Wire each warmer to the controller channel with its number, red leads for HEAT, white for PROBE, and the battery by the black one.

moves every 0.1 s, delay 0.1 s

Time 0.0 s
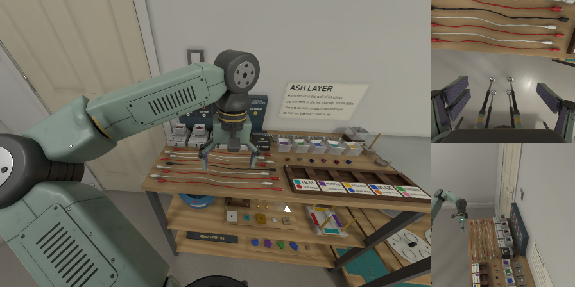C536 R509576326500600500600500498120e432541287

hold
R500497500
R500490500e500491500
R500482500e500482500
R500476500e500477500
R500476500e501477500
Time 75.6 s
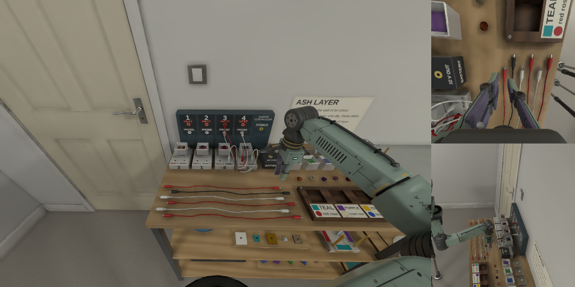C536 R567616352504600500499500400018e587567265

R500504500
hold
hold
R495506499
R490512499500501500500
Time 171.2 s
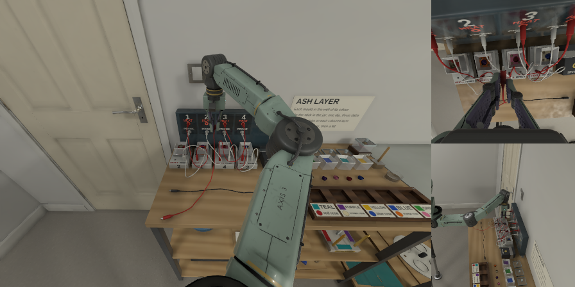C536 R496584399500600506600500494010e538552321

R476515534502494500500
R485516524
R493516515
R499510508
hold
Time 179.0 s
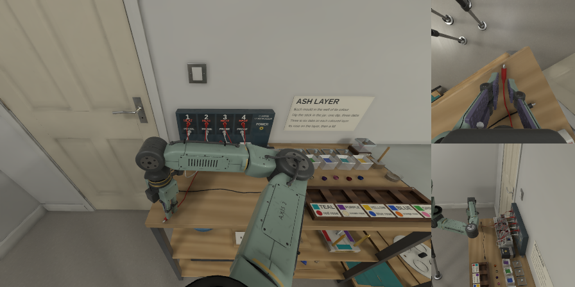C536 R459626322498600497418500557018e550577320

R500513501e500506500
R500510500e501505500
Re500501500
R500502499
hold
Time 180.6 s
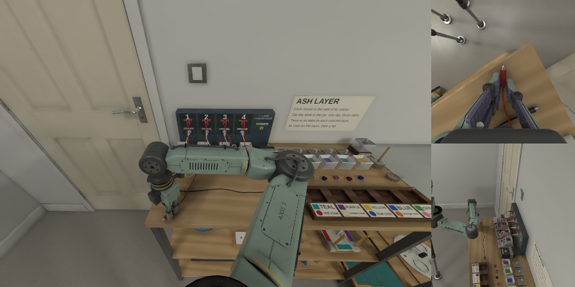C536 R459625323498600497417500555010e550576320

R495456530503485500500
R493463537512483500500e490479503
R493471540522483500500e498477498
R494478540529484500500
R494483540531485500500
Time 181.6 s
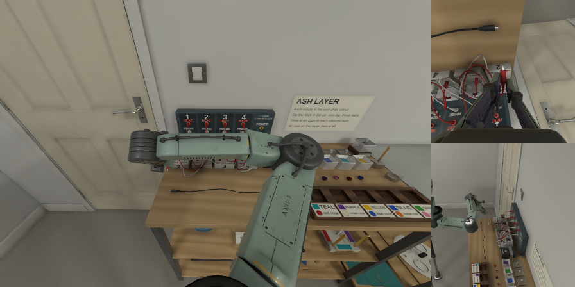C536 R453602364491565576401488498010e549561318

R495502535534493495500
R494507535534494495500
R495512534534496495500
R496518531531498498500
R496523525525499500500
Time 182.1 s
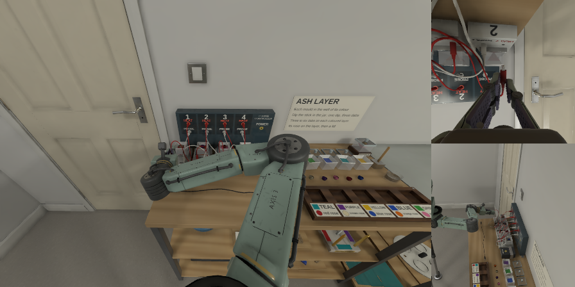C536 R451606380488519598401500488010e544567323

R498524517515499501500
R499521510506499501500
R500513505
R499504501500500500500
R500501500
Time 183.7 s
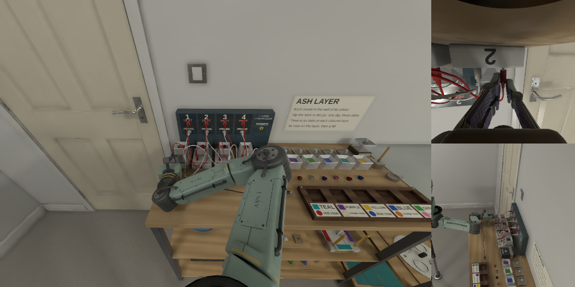C536 R450618386488506599401502487011e540577326

R500507500
R500509500
R501511500
R501512500
R500511500
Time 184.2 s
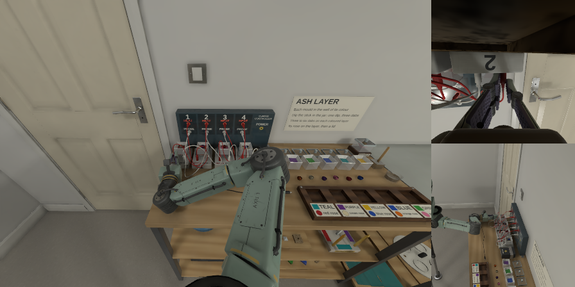C536 R450620386487504599401501487011e539579327

R500510500
hold
R500506501
R500501501
R500499501
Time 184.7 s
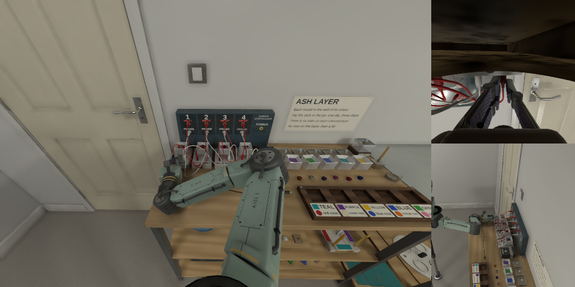C536 R450620386488504599401502488010e539579327

R501497500
hold
hold
R500497500501500500510
hold
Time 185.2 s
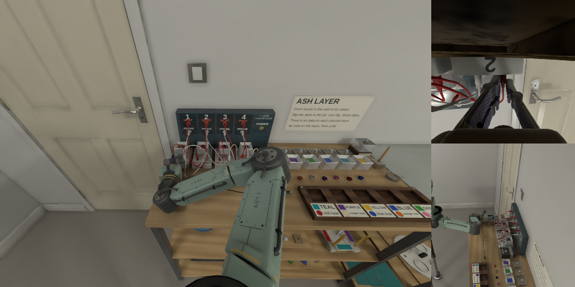C536 R450620386487506599401502487011e540578326

hold
hold
hold
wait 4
R500501500
hold
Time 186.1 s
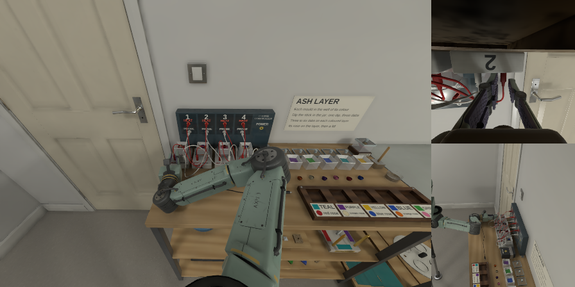C536 R450619386487505599401502487021e540578326

hold
hold
R500499493
R501497487498500500497e501495499
R503490484490501499500e508484495
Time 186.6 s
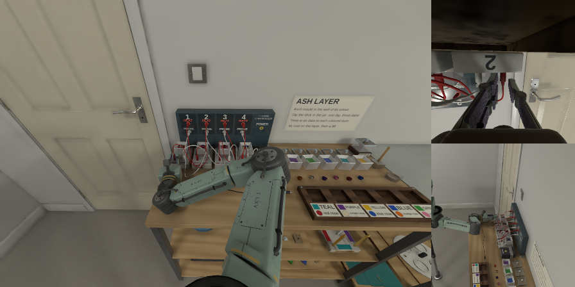C536 R450619382487508599401502487018e540578326

R506483484481501497500e516475489
R509480485474501496500e524471484
R512481487469500495500e523469481
R516482488466500495500e521467479
R522481488464501495500e519467478
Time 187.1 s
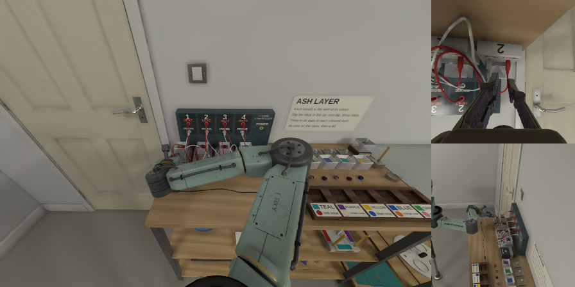C536 R455610376491551585401503488018e550563318

R526482487463501495500e516473480
R532483487463506499500
R537485487464513503500
R540487488467523508500
R540489489472533510500e507497493
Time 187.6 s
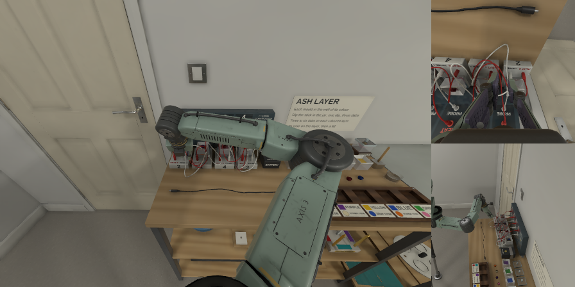C536 R473601369498592539400495505018e557555310

R538493490478540508500e506494492
R538494490482543506500e506493491
R539496491485544504500e509493488
R539496492488545502500e510491486
R539497491490547501500e511490483
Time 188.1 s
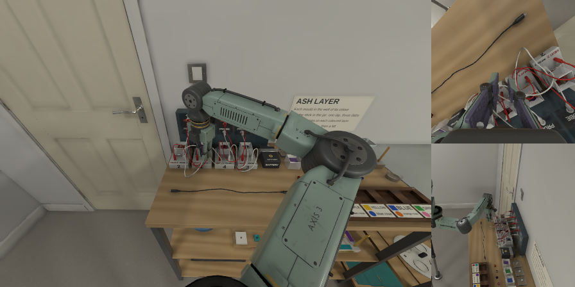C536 R492597364502600508433496574018e561552304

R539498491493547501500e513490480
R539498491497546500500e517497478
R539499492500547500500e518497475
R538500492501546499500e517493472
R539500492501547499500e515489470
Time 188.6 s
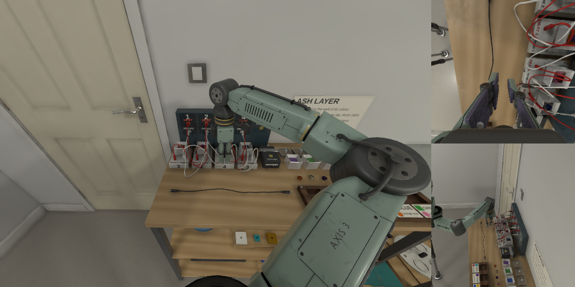C536 R513596359503600500512500599018e570548292

R537501492502546500500e514493472
R538503492502547500500e516505475
R538503492501546500500e514506477
R537504492501545500500e511499476
R538504491501547499500e508492473
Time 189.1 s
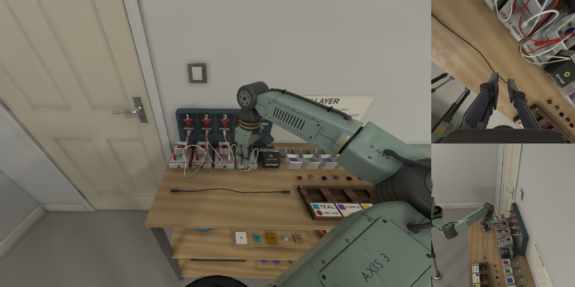C536 R534598354503600500586497551018e577548278

R537505491501546499500e510504478
R538507492501547500500e511509479
R536508493502546500500
R536508492502546499500
R536509491501546499500
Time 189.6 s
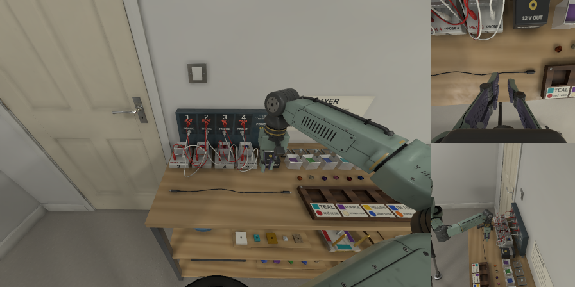C536 R554602350504600500595497468018e582549266

R535511492501546500500e508510483
R534513493502547500500
R532516493502547500500
R530517493502546499500e502499486
R525519494501544500500e501498489
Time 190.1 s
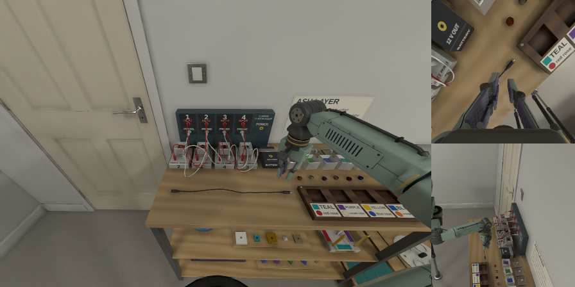C536 R570609346503600500546499411018e585552257

R519519496501538500500e501500491
R512517497501530500500e501502495
R507514498501522499500e501502497
R502508500501512499500e500500500
R500504500
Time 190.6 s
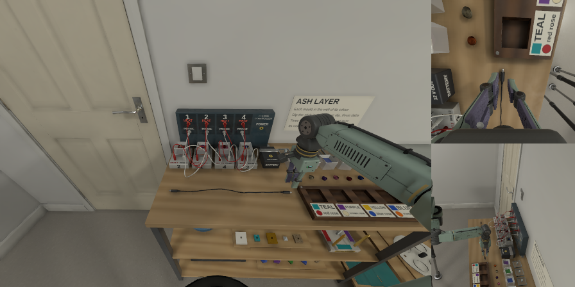C536 R576617345504600500499500400018e585553255

R500501500500500500500
hold
hold
R495504501
R490510501
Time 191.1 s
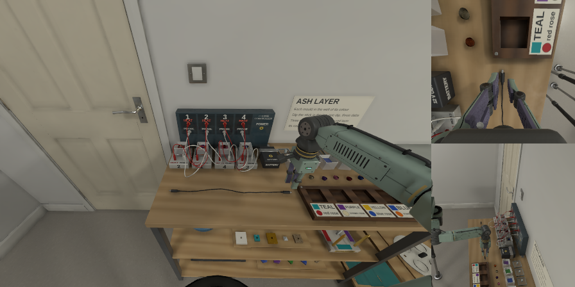C536 R575617345504600500499500400018e585553255

R488517501500501500500
R488523500
R492523500
R496520501e502507502
R499515500e501504502
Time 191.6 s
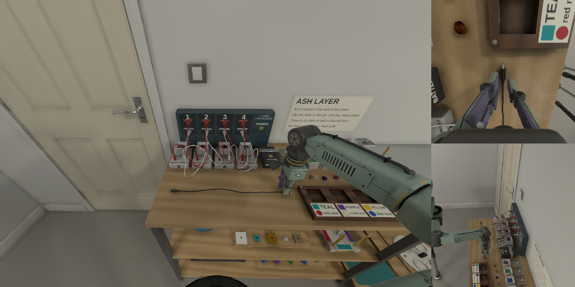C536 R570629345504600500498500400018e586557257

R499511500
R499506500
hold
R500501500500500500483
hold
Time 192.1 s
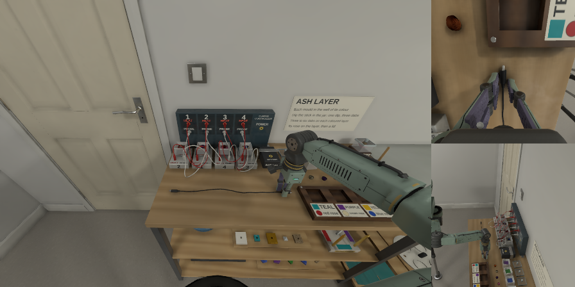C536 R570630345504600500498500400017e586558257

hold
hold
hold
hold
hold
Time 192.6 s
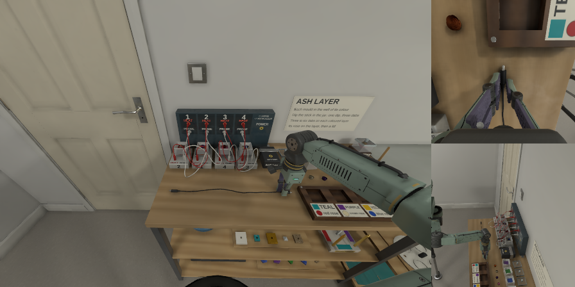C536 R570631345504600500498500400010e586558257

hold
R500487500
R500471502
R499456507500498500500
R498449512500494500500e496492510
R497448518500487500500
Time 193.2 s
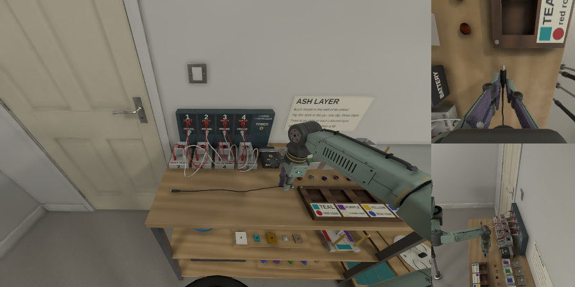C536 R570614348504600501502501400010e585554259

R496452522500480501500
R495457527500475500500
R495463530500472500500
R495469534501470500500e486493534
R495475535501470500500e485495534
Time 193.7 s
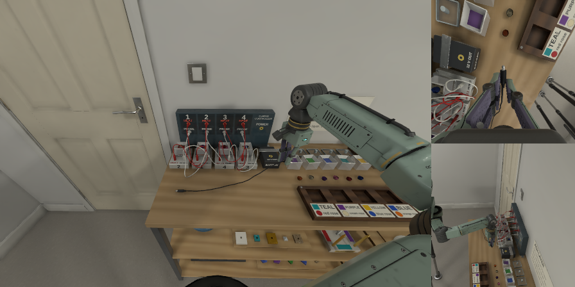C536 R568594360502600502540501408010e580550273

R494480536501469499500e484498535
R494483537501468499500e483500535
R494489537502469499500e482501534
R494492539502468499500e479501535
R494498539502469498500e476500534
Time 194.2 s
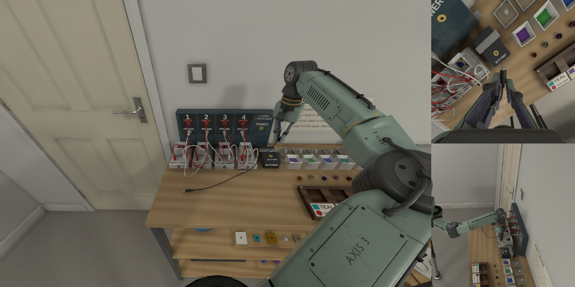C536 R564585381500600504586502449010e570550293

R494501541502469498500e473502535
R495507542502470498500e471507537
R495514542502473498500e469511536
R495522539502480499500
R497527534502489499500
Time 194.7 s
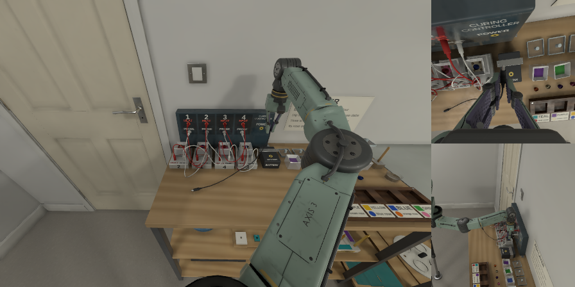C536 R562588401500600506600501493010e554554312

R499526523
R500521514
R501512506
hold
hold
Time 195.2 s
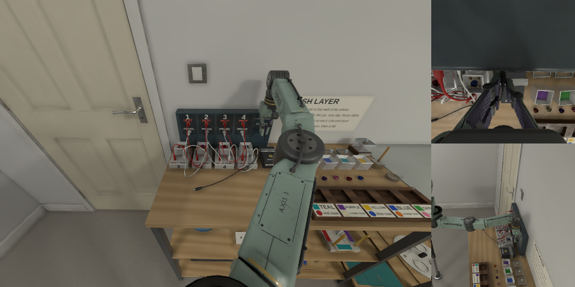C536 R561598409500600508600500499010e548559318

hold
hold
R500500502501499500500
R500500503
R500500504
R500500504
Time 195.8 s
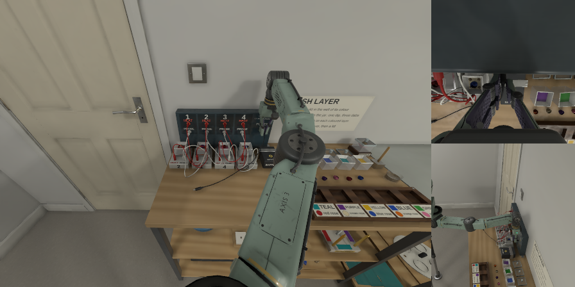C536 R561598410500600509600500500010e547559319

R500500504
R500500504
R500500505
R500500506
R501500508
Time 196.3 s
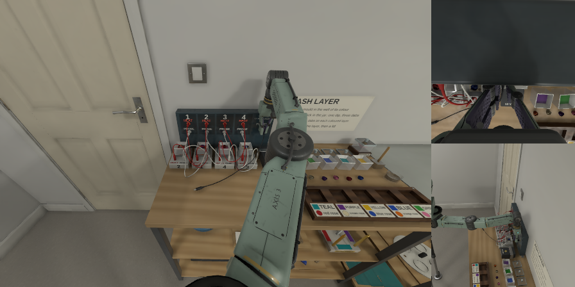C536 R561598412499600508600501500010e541559322

R500500508501500499500
Re475500511
Re482500507
R500500504e483500507
hold
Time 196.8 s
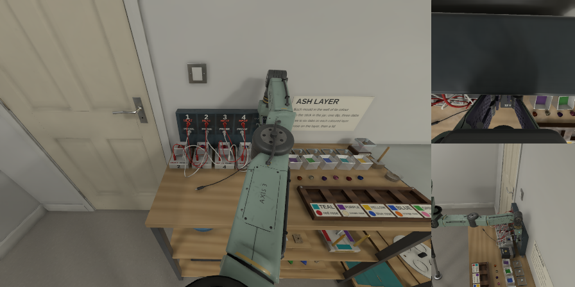C536 R561598414500600508600500500010e533560326

R500500503e503500500
R500500501e522499492
R500500500e524498490
R500500498
hold
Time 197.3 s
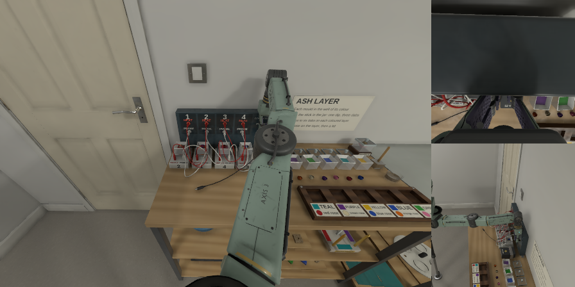C536 R561598414501600509600499500010e540559323

hold
hold
R500500498499500500510
hold
hold
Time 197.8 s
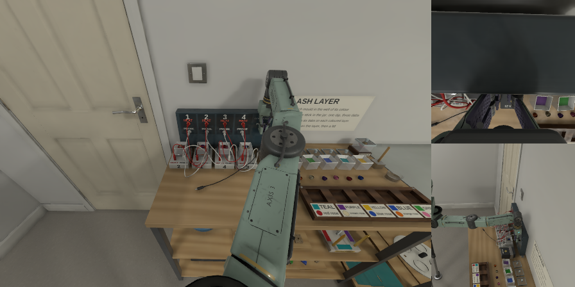C536 R561598413501600509600499500015e540559323

hold
hold
hold
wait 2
R500485497500500500497
R499470492
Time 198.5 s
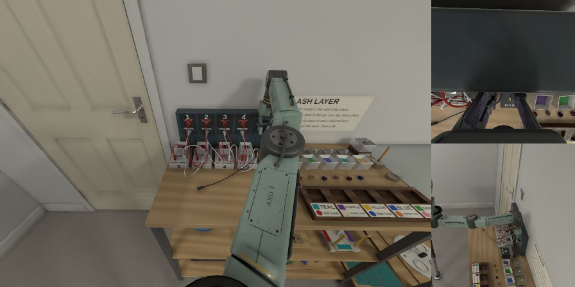C536 R561594412500600509600500500019e540558323

R497462483
R495463475
R490467467500497501500
R482473459499492501500e541482460
R476482454498486500500e538485459
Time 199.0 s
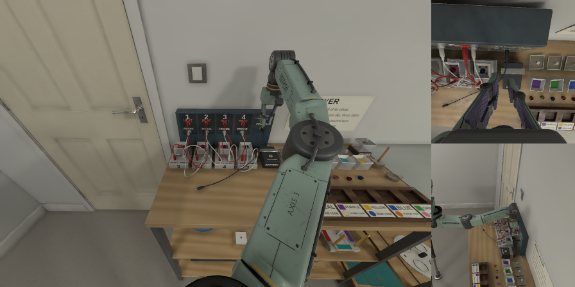C536 R556578399500600509600499505018e555548309

R471490455498478499500e531491464
R467496458498472499500e525497471
R465501462498470500500e519501478
R462505465497469500500e514503484
R461508467497468500500e511506489
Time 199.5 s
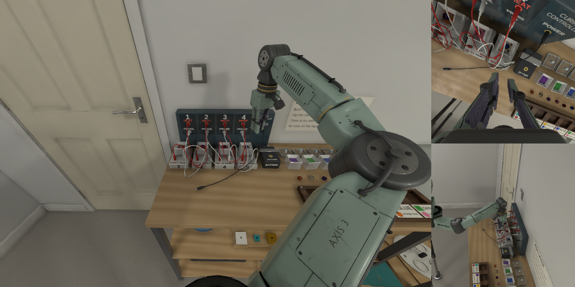C536 R539576378500600507587497550018e567546294

R460510470498469500500e508508494
R459512472498469500500e506509497
R458514474498469500500
R456516475498469500500
R456519478498470500500
